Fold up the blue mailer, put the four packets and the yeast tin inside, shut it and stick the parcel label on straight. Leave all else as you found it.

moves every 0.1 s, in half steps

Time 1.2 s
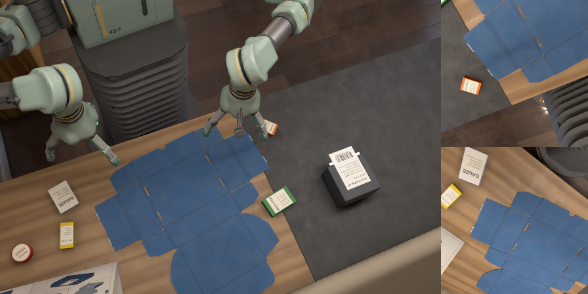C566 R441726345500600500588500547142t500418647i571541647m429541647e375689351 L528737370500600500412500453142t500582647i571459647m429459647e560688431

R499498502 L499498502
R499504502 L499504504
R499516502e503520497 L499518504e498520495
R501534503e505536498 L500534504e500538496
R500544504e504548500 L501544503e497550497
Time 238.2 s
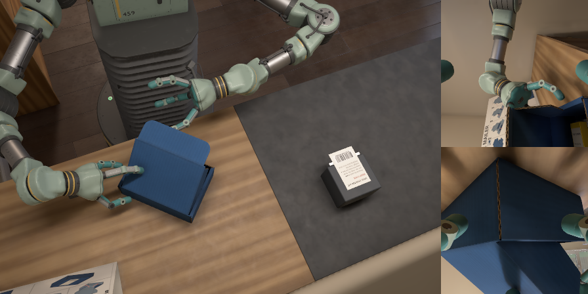C566 R458776341575559530501454589100t500444647i549529647m447529646e373749381 L479751384407507465485582555124t500570646i560465647m439466647e588739450

Rm509499501 L491458480
hold
Rm510498501
Rm511498501 L498492500
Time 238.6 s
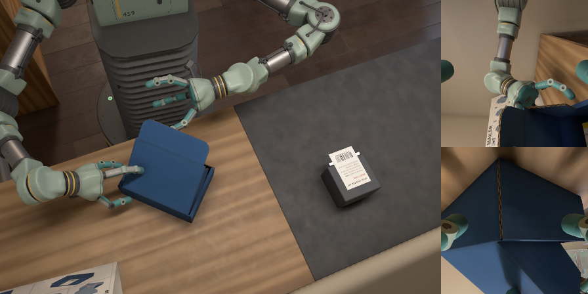C566 R458776341575559530501454589099t500444647i549529647m448529646e373749380 L478747382407507465486582555123t500570646i560465647m440466647e587735448

Rm511498501 Lm500496499
Rm512498501
hold
Rm512497500
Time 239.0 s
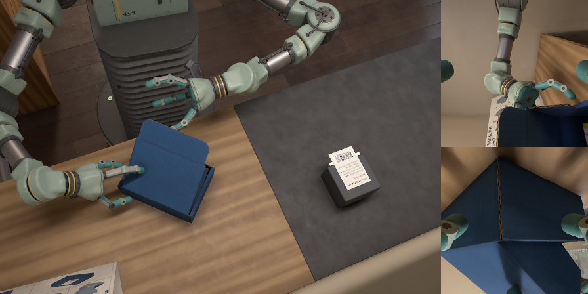C566 R459776341575559530501454589099t500444647i549529647m449529647e373749380 L478747382407507465486582555123t500570646i560465647m440465646e587735447

Rm512497500
Rm513497500
hold
Rm513497500 Lm500496500
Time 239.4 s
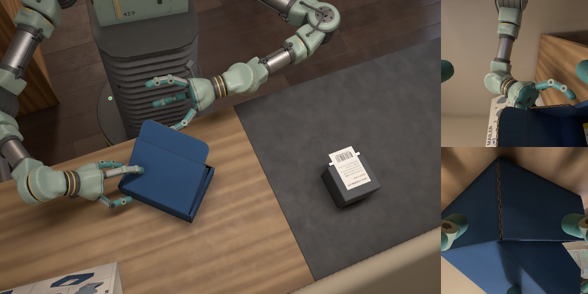C566 R459776341575559530501454589098t500444647i549529647m450529647e373749380 L478747382407507465486582555123t500570646i560465647m440465646e587735447

hold
hold
Lm499496500
Rm513497499
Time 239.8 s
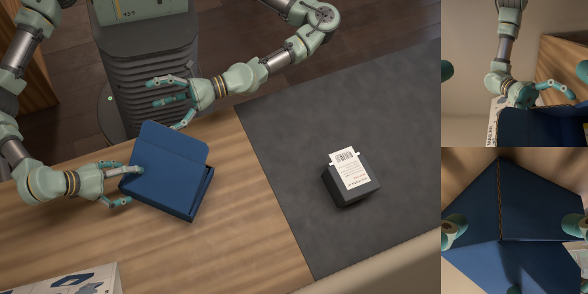C566 R459776341575559530501454589098t500443647i549529647m451528647e373749380 L478747382407507465486582555124t500570646i560465647m440465647e587735447

hold
hold
hold
L498494500
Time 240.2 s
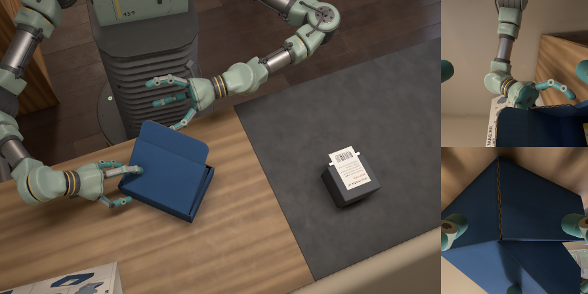C566 R459776341575559530501454589096t500443647i549529647m453527646e373749380 L478747382407507465486582555124t500570646i560465647m439465647e587735447

L497486493m499497499
Rm510499500 L494476487
L489470478
L486470472
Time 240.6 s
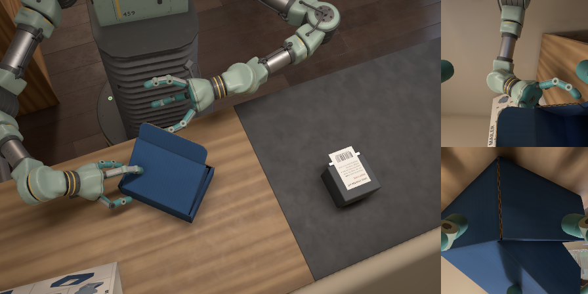C566 R459776341575559530501454589096t500443647i549529647m453527646e373749380 L477744380407507465486582555124t500570646i560465647m439465647e586733446

Rm509499501 L485476469
L485484467
L488490474
L493494483
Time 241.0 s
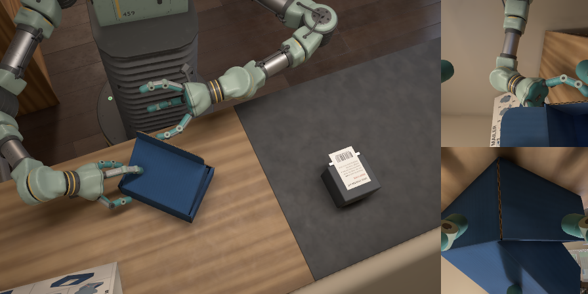C566 R458776341575559530501454589096t500443647i549529647m453528647e373749380 L475742375407507465486582555124t500570646i560465647m440464647e583731442

L495494491m499498499
Rm508499500
hold
Rm508500500 Lm498498500
hold
